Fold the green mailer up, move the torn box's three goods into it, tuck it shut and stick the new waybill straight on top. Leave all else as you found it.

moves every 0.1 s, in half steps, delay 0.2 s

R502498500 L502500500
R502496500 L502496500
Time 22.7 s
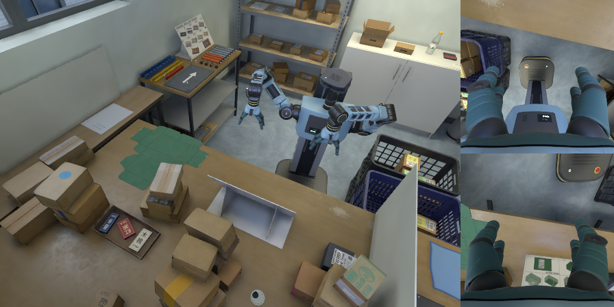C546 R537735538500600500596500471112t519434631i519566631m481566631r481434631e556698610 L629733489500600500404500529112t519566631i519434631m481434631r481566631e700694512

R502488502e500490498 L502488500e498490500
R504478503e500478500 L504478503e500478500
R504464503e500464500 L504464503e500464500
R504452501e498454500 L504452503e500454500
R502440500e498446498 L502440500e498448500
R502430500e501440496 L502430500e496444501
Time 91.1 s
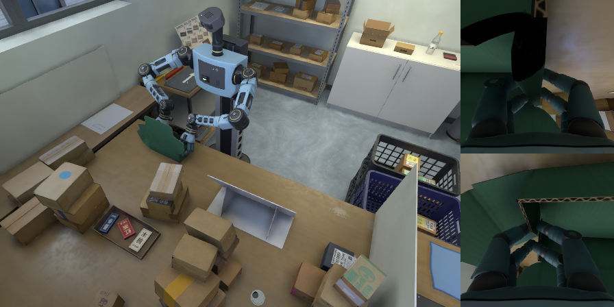C546 R392783559466590474581514443000t518492631i519504630m481498624r481491632e371715636 L436786525468580449586501448003t518510626i519491626m481491628r481510628e517715521

L502516502t501502501i500506499m500512493r500490495
L504522501t500502501i500503500m500510494r500491496
L504526501i500502500m500508495r500492496
L504528501t500501500i500501500m500506496r500493496
L504526501t500500499i500504498m500503499r500495498
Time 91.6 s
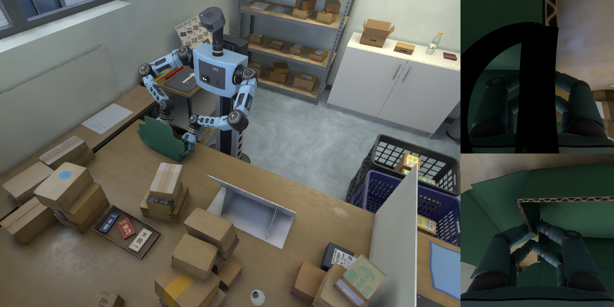C546 R393783559466590474581514443000t518492631i519504630m481498624r481491632e371715636 L436787525463570439586501449007t519514629i519490628m481492627r481513628e516718522

L504528499m500502500
L504530499i500503499r500495499
L502528498i500502499
hold
Lr500495498
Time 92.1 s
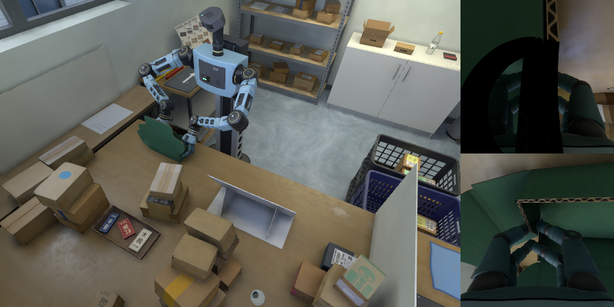C546 R393783559466590474581514443000t518492631i519504630m481498624r481491632e371715636 L436789525464572441586501449007t519515628i519491628m481492627r481514629e516719523

Lt500501500m500502499
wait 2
Li500501500m500501500
hold
L503518495
L503506495t500501501i500497501m500498501r500498500
L503492495t500504502i500491502m500491502r500504501
L501482494494500501500t500506502i500487503m500487503r500508502e501488494
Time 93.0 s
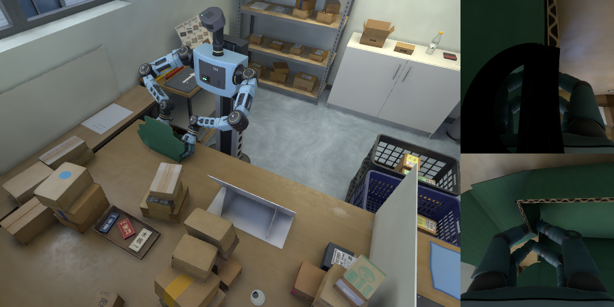C546 R393783559466590474581514443000t518492631i519504630m481498624r481491632e371715636 L436790526464573442586501448008t519516628i519491628m481492627r481514629e516719523

L501472494500500498500t500505502m500488503r500508502e502480490
L501474496505500497500
L498482498507500495500r500502501
L498490498507500495500
L496494499507500495500
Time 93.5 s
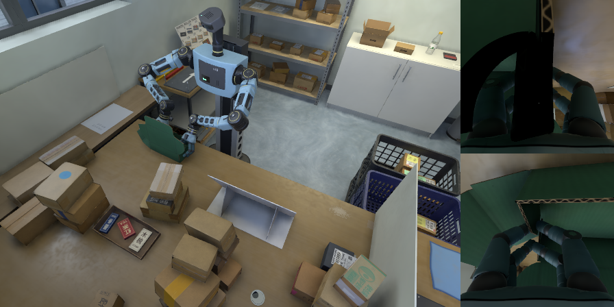C546 R393783559466590474581514443000t518492631i519504630m481497624r481491632e371715636 L436786525465573442586501448027t519522631i519479631m481479631r481522631e517717522

L498496500
hold
hold
hold
hold
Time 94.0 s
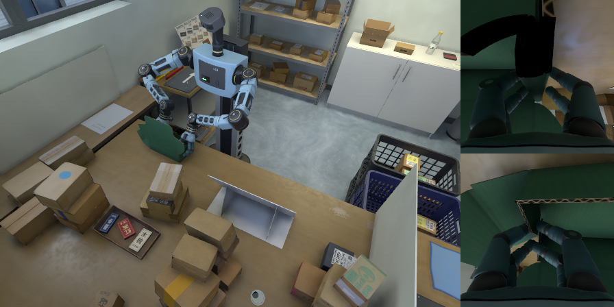C546 R393783559466590474581514443000t518492631i519504630m481497624r481491632e371715636 L436785525467577445586500448028t519522631i519478631m481478631r481522631e517716521

hold
hold
L502502500
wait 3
R497512504t501514493i500480489m500489495r500524487 L503506505493498503500t500495500i500504500m500505500r500494500
R497506504t500505498i500493497m500496499r500509497 L505510507486496507500
R497498504t500499500i500501500m500501500r500499500 L504516509484496509500t500494500i500504500m500505500r500494500
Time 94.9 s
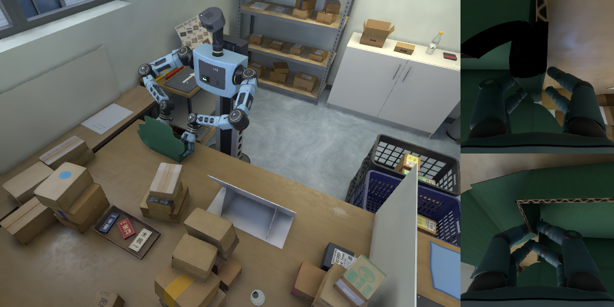C546 R393783559466590474581514443000t518492631i519504630m481498624r481491632e371715636 L436785524467576445586500448028t519522631i519478631m481478631r481522631e517716521

R497486504505500497500t500497500i500503500m500503501r500497500 L505516507486498509500t500494500i500504500m500505500r500494500
R495444505509496487500t500496500i500505500m500506501r500496499 L505514505t500494500i500504500m500505500r500494500
R491400506513492474500t501483499i500520500m500521504r500486498e480444518 L504512503t500494500i500504500m500505500r500494500
R489368506515490464500t501481500i500523501m500526506r500483499 L504510503t500494500i500504500m500505500r500494500
R482360510516488460500t501486500i500518501m500523505r500486499 L504510503t500494500i500504500m500505500r500494500
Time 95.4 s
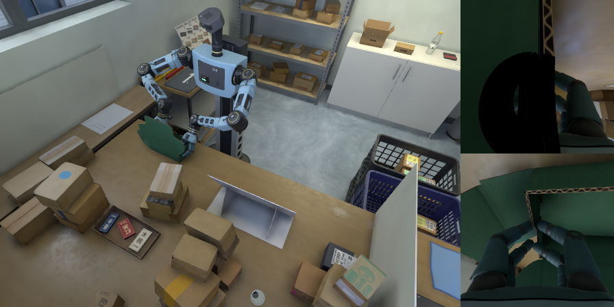C546 R392778559470592476582512444006t518487631i519509630m481502625r481486632e371714637 L437788525464570438587500450012t519513631i519484631m481485631r481513631e516719522

R454394525514490460500m500515502 L502508500t500499500i500502501m500500499r500499500
R422436543512492464500m500508501 Lt500489494i500515493m500516492r500484491
R395472556509494465500 Lt500479487i500529482m500531481r500469480
R383490562507496467500 Lt500473482i500538472m500540471r500461470
R381498563506498469500
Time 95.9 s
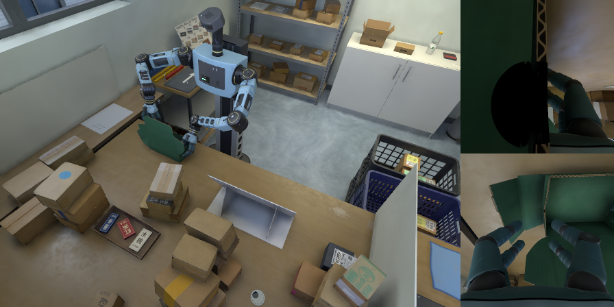C546 R383758564496599485587496450043t519470631i519529631m481528631r481470631e367703645 L437789525464570438587501450004t518508631i519488631m481488631r481509631e516719523

R386506560506498471500m500501500 Lr500463471
R408534550503498476500
R435568536500500482500
R461600523498500487500
R483610511498500491500e504526491
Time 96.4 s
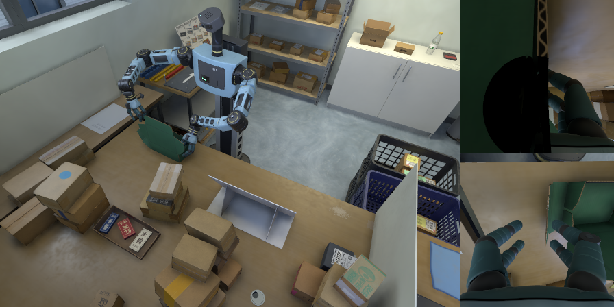C546 R362760576517598489585479451044t519470631i519530631m481529631r481470631e367700657 L437789525464570438586500450002t518508630i519489630m481489630r481508631e516719523

R527572487497500495500
R569520461t500495500i500505500m500505500r500496500
R598476439492502500500
R609460426484504499500t500495500i500506500m500506500r500495500
R609470416474508499500
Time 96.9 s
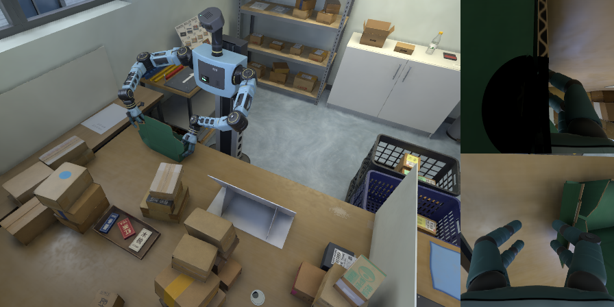C546 R364774574523597487584474452048t519468631i519531631m481531631r481468631e367705655 L437789525464570438586500450002t518508630i519489630m481489630r481508631e516719523

R608492412466510497500m500502500
R602524411464510499500
R593550417467510501500t500501500i500499500m500499500r500501500e510536461
R568558438479506512500t500505499i500492499m500492499r500508499
R540552463495504524500t500511498i500483497m500483497r500518497
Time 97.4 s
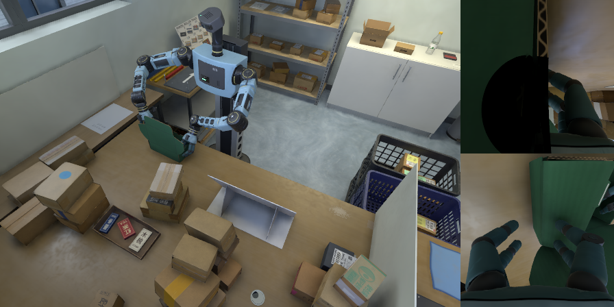C546 R385772557521592468581465453055t519464631i519535631m481536631r481465631e368708650 L437789525464570438586500450002t518508630i519489630m481489630r481508631e516719523

R520542484506502530500t500521495i500470491m500469491r500531491
R507532493512502531500t500522494i500469488m500469489r500531488
R507530497513500527500t500513498i500483495m500485496r500519494
R509528496510500520500t500504500i500497500m500503502r500508498
R509526498508500512500t500498502i500508503m500512505r500501501
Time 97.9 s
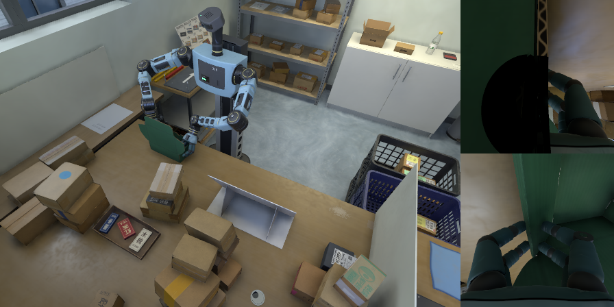C546 R389781551505594467584478451015t519480627i519510625m481506623r481483627e369712642 L438789525464570438587500450002t518508630i519490630m481490630r481508631e517719523

R504526499505498507500t500497501i500509503m500512504r500500501
R502522500507498507500t500501500i500502501m500505502r500504499
R499518504506500511500t500507498i500491497m500494498r500513496
R497514505498500518500t500516494i500476488m500479490r500526488
R498512508490502520500t500517493i500474486m500477488r500528486
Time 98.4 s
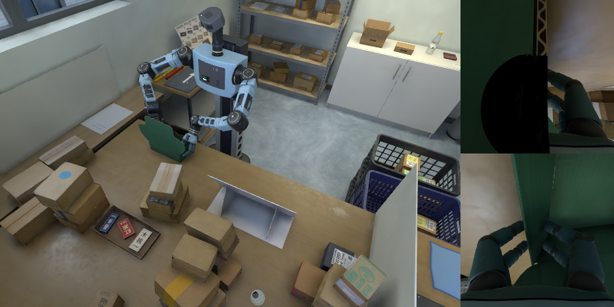C546 R390785551497596471586488450023t519477629i519516628m481516628r481480629e370714638 L438789525464570438587500450002t518508630i519490630m481490630r481508631e517719523

R498510510483500525500t500515494i500474485r500527486
R500508512478500526500t500514495i500475485m500481489r500527486
R500506512474500527500i500475484m500481488
R500504512472500525500m500481488
R500504512473500521500r500526485
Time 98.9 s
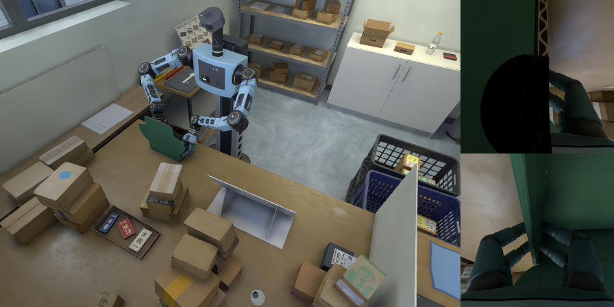C546 R389786552482591464586497450010t519485626i519511626m481509626r481486627e371715639 L437789525464570438587500450002t518508630i519490630m481490630r481508631e516719523

R498502510476500516500
R498502510479500514500
R498502508481500512500t500509497i500478487m500483490
hold
Rr500526484
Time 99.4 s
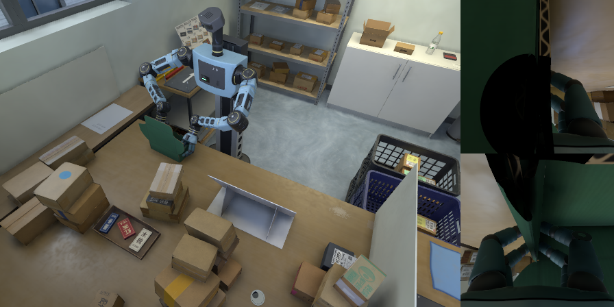C546 R388786553472582450586499449007t519486626i519509624m481508625r481486628e371717644 L437789526463570439586501449002t518508630i519489630m481489630r481508631e517719523

hold
hold
hold
R496502507485498511500t500506498i500483491m500486492r500523486
R498504512474498517500t500501501i500490496m500494497r500516492
R498510512474498517500t500497502i500494499m500499499r500511494
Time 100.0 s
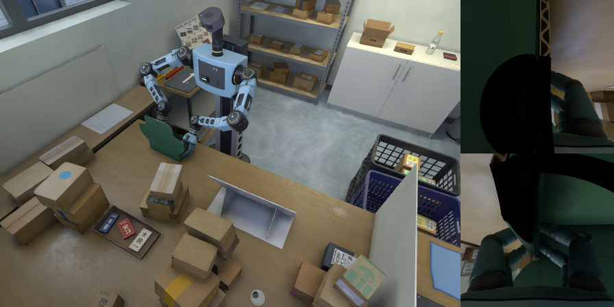C546 R388786553470580447586499449007t519486626i519509624m481507626r481486628e371718646 L437789526463570439586501449002t518508630i519489630m481489630r481508631e517719523

R498518510t500495502i500498500m500502500r500508496
R498524508t500495502i500499501m500504501r500505497
R499528506t500497501i500501501m500504501r500501499e503508496
R497526504i500501501m500504501r500499500 Lt501475484i500536472m500538472
R497526504t500504500i500494500m500497500r500506500
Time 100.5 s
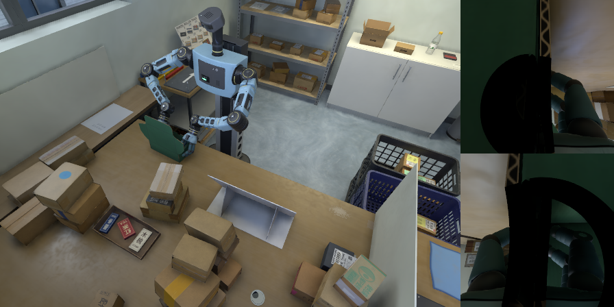C546 R388787554465570438587499450015t519481628i519513626m481511626r481487627e372720649 L437789526463570439586501449002t518508630i519489630m481489630r481508631e516719523

R495528503t500507499i500493499m500495499r500507499
R495530503r500507499
Rt500505500i500495499m500496500r500508499
R496526501t500504500i500496499m500497500r500509498
hold
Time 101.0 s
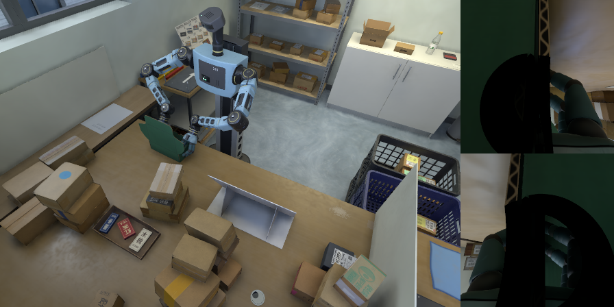C546 R389789554466572440587500450008t519485628i519509627m481509626r481486628e372720648 L437789526463570439586501449002t519508630i519489630m481489630r481508631e516719523

hold
hold
R494508501t500502500i500498500m500499500r500504499
R494494501t500500499i500501500m500500499r500501500
R492482498495500503500t500498500i500502500m500502500r500498500
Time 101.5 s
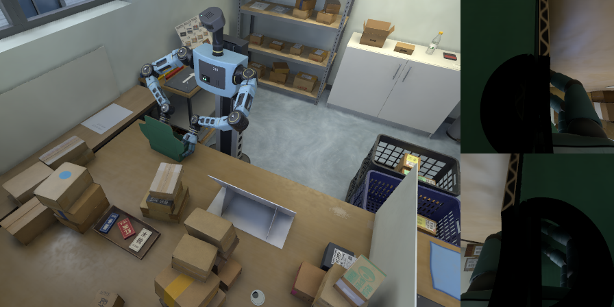C546 R389790554465573441586500450006t519486629i519508627m481508627r481486629e372720647 L437789526463570439586501449002t519508630i519489630m481489630r481508631e516719523

R494472499500500500500t500496500i500504500m500504500r500496500
R496472499505500497500
R500478500507498495500r500498500
R500486498507498495500
R500492498507500497500t500499500i500504501m500504501r500498500
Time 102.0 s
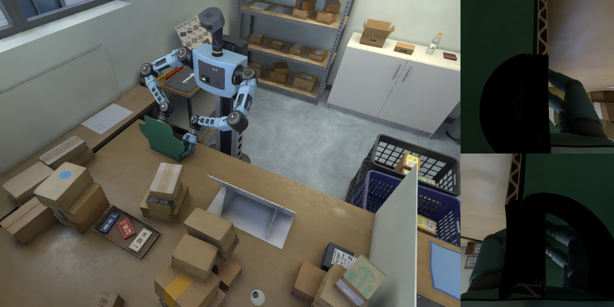C546 R388787554466573441586500449014t519483629i519512628m481512627r481483629e372719648 L437789526464570439586501449002t519508630i519489630m481489630r481508631e516719523

R500496498t500497501i500507502m500507502r500497501
R502498498502500498500i500508503m500508503r500496502
Rt500497501i500506502
Rt500498501i500504502m500504502
Rr500499500
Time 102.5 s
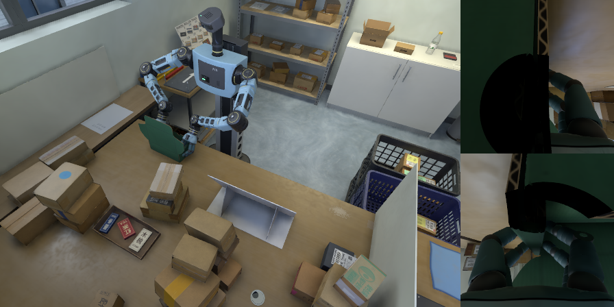C546 R388785554467576444586500450022t519480630i519518629m481518629r481480630e371718647 L437789526464570439586501449002t519508630i519489630m481489630r481508631e516719523

Rm500502501
R500496500t500495500i500506500m500506500r500494500 Lt500477486i500535474m500536474r500464473
R500484502t500495500m500506500 Lt500479488i500532478m500533478r500467477
R502464502502500500500 Lt500481490i500529481m500530481r500470480
R504426503509500496500t500498500 Lt500482491i500528482m500529483r500472482
R507394507518500490500 Lt500483492i500526484m500527484r500473483
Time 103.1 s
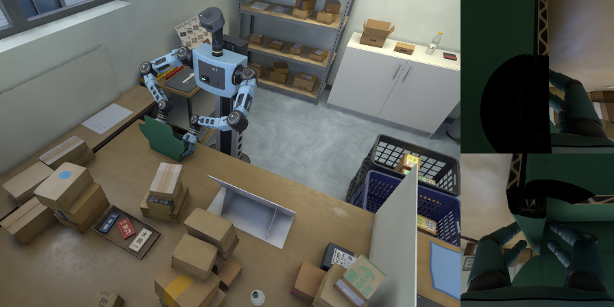C546 R388784554468576444587500450037t519473631i519526631m481526631r481474631e371717648 L437789526464570439586501450003t519508630i519489630m481489630r481508631e516719523

R512384521532500482500 Lt500484492i500525484m500526485r500474484
R515394538546496477500t500505500i500495500m500495500r500505500 Li500525485
R489424553551482480500 Lt500485492i500524485m500525486r500475485
R455452562549466488500t500505500i500495500m500495500r500505500 L505504497t500485493i500524486
R423476566546452495500i500496499m500497499r500504499 L516502493498498500500r500476486
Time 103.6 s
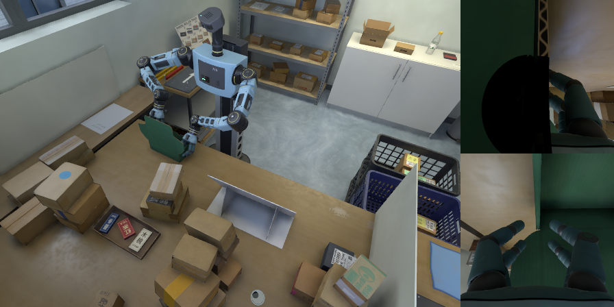C546 R389765558476588459587501450035t519475631i519525631m481525631r481474631e368709648 L437789526464570439586501450003t518508631i519489630m481489630r481508631e516719523

R402490568541442500500t500508498i500488497m500488497r500512497 L531500486m500525487
R393496566538438504500t500503499i500495499m500495499r500505499 L556500475498496500500i500524486m500524487
R389498565536436505500t500499500i500502501m500501501r500499501e501472535 L579500465498496502500e563482482
R386500566536436505500 L592500460498494502500
R384502568536436505500t500498501i500504501r500496501 L599500457
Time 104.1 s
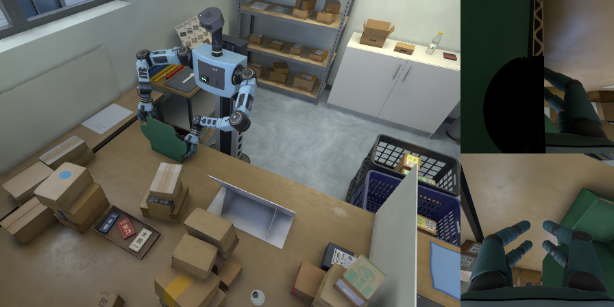C546 R372761571488597481598509485018t519482630i519516630m481516630r481484630e367701656 L442789523465570438587500451003t518508631i519489630m481489631r481509631e520719522

R378504569535436507500 L599500457498494500500
R373504570535436507500 L599500457
R373506570537436508500 L599502457498494500500
R380508565535438507500 L596502459e587472504
R415506546525454505500 L585504464e574476507
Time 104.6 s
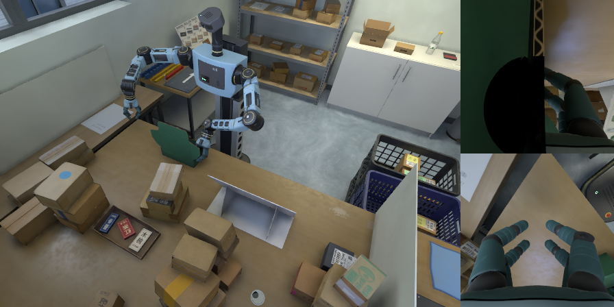C546 R348762585489599500595511531026t519479631i519521631m481521631r481479631e367698660 L461789515467570437589500454003t518508631i519489630m481489631r481509631e537714519

R454504527515474505500 L567504471498496500500t500489495i500519490m500519491r500481490e558482508
L545502481t500496498i500507497m500507497r500493497e536488505
L525498489t500501500i500499500m500499500r500501500
R500498500 L511488494t500503500i500497500m500497500r500503500
L505468497502500500500t500505500i500496500m500495500r500505500
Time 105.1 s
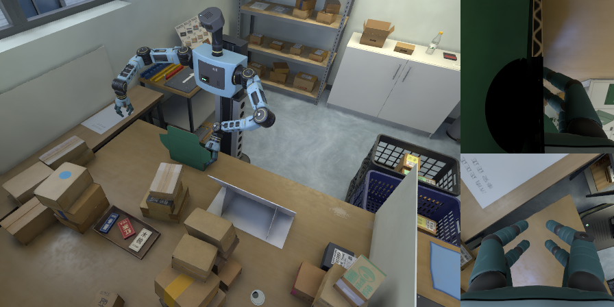C546 R335763593485598510584507554026t519479631i519521631m481521631r481479631e367698659 L474789509469570436590500456005t518509631i519488630m481488631r481509631e551710520

L500422498513500495500t500519500i500483500m500483500r500518500
R502498500500500500500 L500380502529500486500t500517500i500483500m500485500
L507364518545500479500t500511500i500490500m500490500r500512500
L518372530557504473500i500498500m500497500
L547402518557518471500
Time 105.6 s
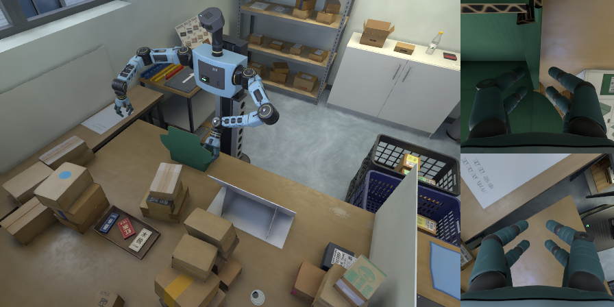C546 R334763592485598511584507554026t519479631i519521631m481521631r481479631e367698659 L475776508472577442590500457038t518526631i519472631m481473631r481525631e556704520

L578430496552536474500
L612456474547552481500
L640472465539560488500
L657480473535562491500
L666484489532562494500
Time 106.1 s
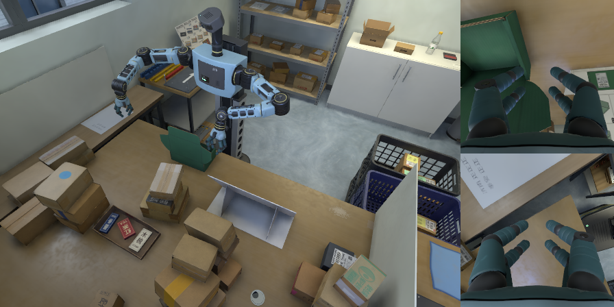C546 R334763592485598511584507554026t519479631i519521631m481521631r481479631e367698659 L489761509482596477580501440039t518527631i519472631m481472631r481528631e571692526

L668486508530560492500
R502500502 L659488522528556493500e563514599
L616492524522542494500
hold
hold
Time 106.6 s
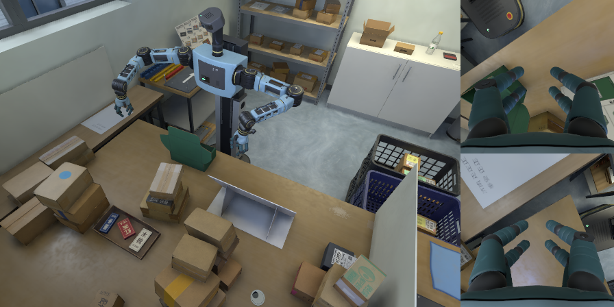C546 R335763592485598511584507554026t519479631i519521631m481521631r481479631e367698659 L520758509484599505550512415039t518527631i519472631m481472631r481528631e591693547

L509500504
hold
hold
hold
hold
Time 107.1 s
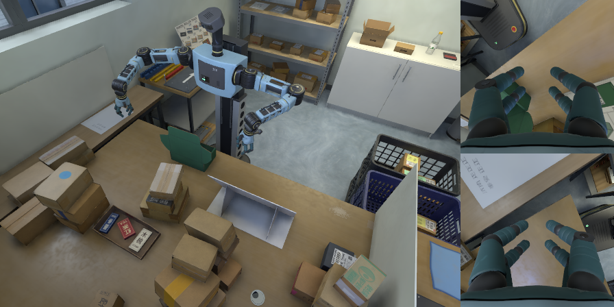C546 R335763592485598511584507554026t519479631i519521631m481521631r481479631e367698659 L526758510485598510544516412039t518527631i519472631m481472631r481528631e594694552

R500498502 L502498500
L504498501
hold
hold
L502498502
hold
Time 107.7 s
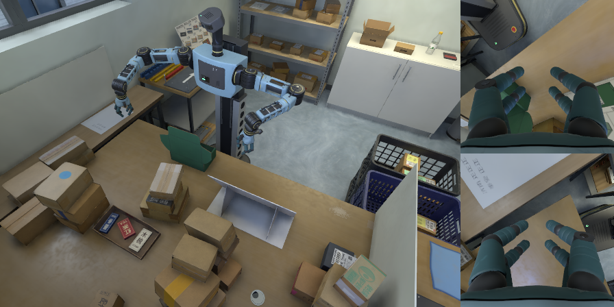C546 R334763593485598511584507554026t519479631i519521631m481521631r481479631e367698659 L526758510485598510544516412039t518527631i519472631m481472631r481528631e594694552

hold
B502501502
B509503508
B518507517
B527511527
B536515535
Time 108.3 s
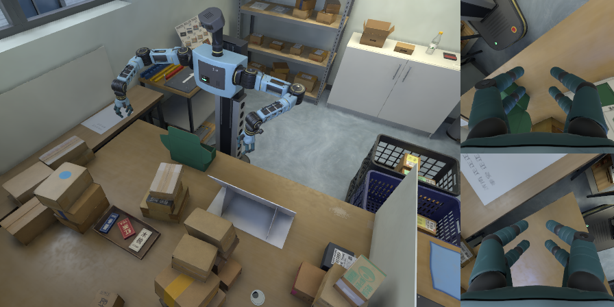C546 R335763588485598510583507555026t519479631i519521631m481521631r481479631e366698656 L528757509485598509546515412039t518527631i519472631m481472631r481528631e594694551

B543518541
B549521547
R502498500 B553523552
B555524554
B556524555
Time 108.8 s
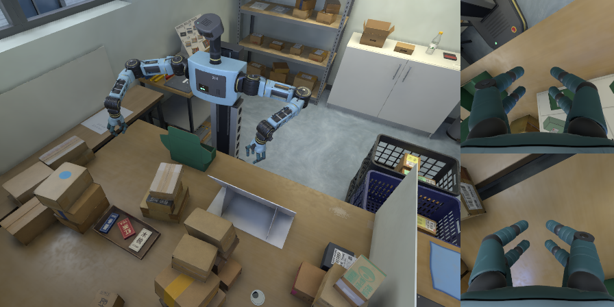C546 R339763540484598508574507567026t519479631i519521631m481521631r481479631e360698616 L542757491484598507558515420039t518527631i519472631m481472631r481528631e601694544

B556524555
B555524554
B551522550
B546520545
B539517538
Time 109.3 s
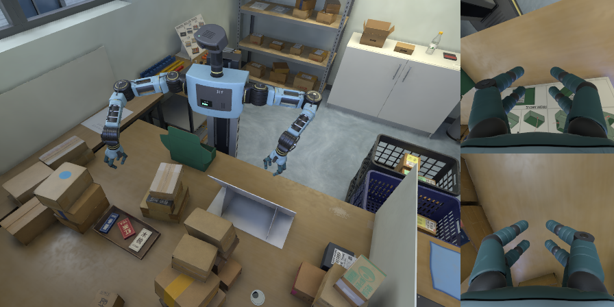C546 R357763477482598505558507581026t519479631i519521631m481521631r481479631e362698556 L565757471483598504574516434039t518527631i519472631m481472631r481528631e612694536

B532513531
B523509523
B514506514
hold
hold
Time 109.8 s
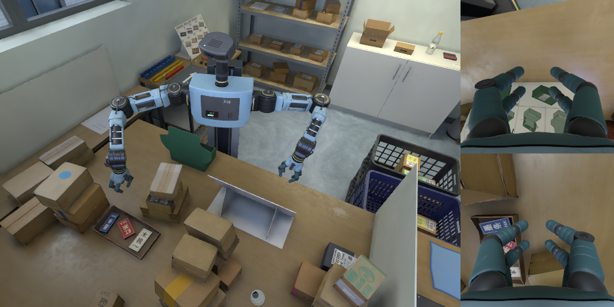C546 R374763442481598503548507588026t519479631i519521631m481521631r481479631e370698518 L582758462482598502581516444039t518527631i519472631m481472631r481528631e620694532

hold
hold
hold
hold
hold
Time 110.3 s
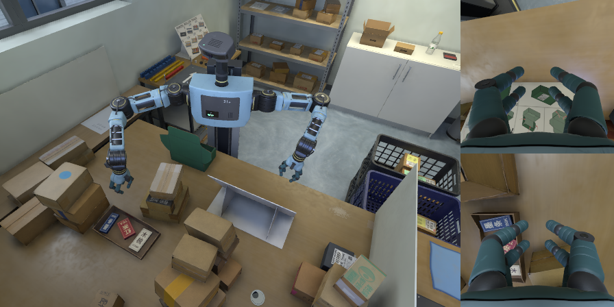C546 R374763442482598502548507588026t519479631i519521631m481521631r481479631e371698516 L582757462482598502581515444039t518527631i519472631m481472631r481528631e621694531

hold
hold
hold
R499502496t500501500i500499500m500499500r500501500
R494522470496498499500t500503499i500496499m500496499r500504499
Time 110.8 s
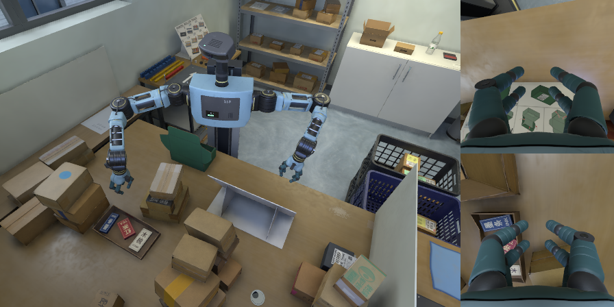C546 R374763442482598502548507588026t519479631i519521631m481521631r481479631e371698515 L582757462482598502581515444039t518527631i519472631m481472631r481528631e621694531

R488542440492498498500t500507498i500489497m500489497r500511497
R482562419490496500500t500502499i500496499m500496499r500504499
R479572414490496500500t500499501i500502501m500502501r500498501
R481580435
R483586462t500498501
